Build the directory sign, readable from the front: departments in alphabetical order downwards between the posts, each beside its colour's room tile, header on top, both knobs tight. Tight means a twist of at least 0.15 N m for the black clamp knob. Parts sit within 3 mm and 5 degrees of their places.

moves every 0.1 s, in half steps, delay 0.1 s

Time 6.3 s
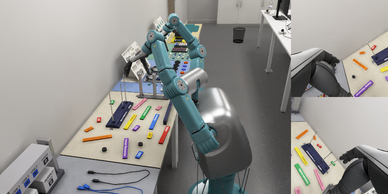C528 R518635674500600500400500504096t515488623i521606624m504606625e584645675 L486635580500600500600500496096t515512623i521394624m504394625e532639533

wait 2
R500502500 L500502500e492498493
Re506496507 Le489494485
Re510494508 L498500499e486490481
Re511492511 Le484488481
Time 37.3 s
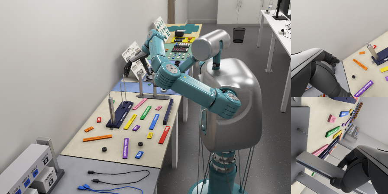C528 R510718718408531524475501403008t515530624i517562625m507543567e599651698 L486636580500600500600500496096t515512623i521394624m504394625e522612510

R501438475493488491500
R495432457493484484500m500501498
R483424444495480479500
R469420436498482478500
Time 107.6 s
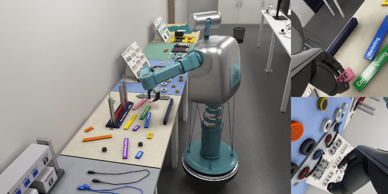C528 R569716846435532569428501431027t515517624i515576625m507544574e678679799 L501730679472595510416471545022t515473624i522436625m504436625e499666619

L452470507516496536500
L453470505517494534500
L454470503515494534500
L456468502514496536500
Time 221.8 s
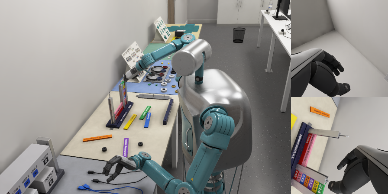C528 R469677650477570567411513456022t515521624i515572625m506544574e566620652 L454694450441517421511598513032t514477625i521430625m504430625e537713439

R550556494471522502500
R548558493472522500500
R545560490470522499500
R539564488470524501500
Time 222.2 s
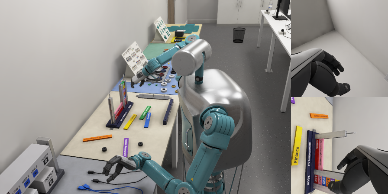C528 R480689649487583554405504470022t515521624i515572625m506544574e573621651 L454694450441517421511598513032t514477625i521430625m504430625e537713439

R537570487470524501500
R534574485470522501500
R531576482470520501500
R525580480470520501500
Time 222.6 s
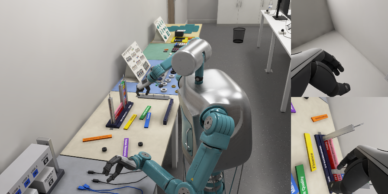C528 R488705645494593536401498487022t515521624i515572625m506544574e577627652 L454694450441517421511598513032t514477625i521430625m504430625e537713439

R523584479470522499500e499552513
R518588477470522499500e495560513
R514588475470520499500e487558512
R509580478475518499500e485550511
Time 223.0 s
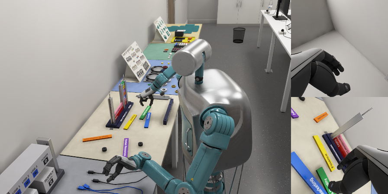C528 R493723640497599515400497503022t515521624i515572625m506544574e577638655 L454694450441518422511598513032t514477625i521430625m504430625e537713439

R505562481479514498500e486542507
R504536489487506499500e490524503
hold
R502502501500500500500
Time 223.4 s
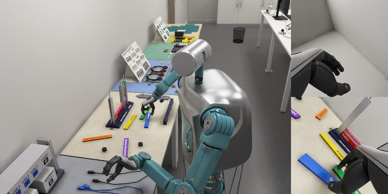C528 R495736635499600500401499513022t515521624i515572625m506544574e575647656 L454694450441518421511598513032t514477625i521430625m504430625e537713439

hold
hold
R498510499
R498520499
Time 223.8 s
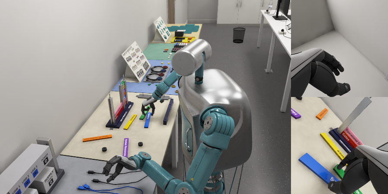C528 R495736635499600500401499513022t515521624i515572625m506544574e574647656 L454694450441517421511598513032t514477625i521430625m504430625e537713439

R496532500
R496538499
R496534499
R498526499
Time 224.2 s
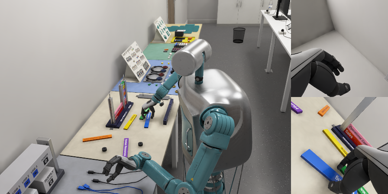C528 R494743635499600500401499513022t515521624i515572625m506544574e572651657 L454694450441517421511598513032t514477625i521430625m504430625e537713439

R498514499
hold
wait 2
Rt500505500i500496500
hold
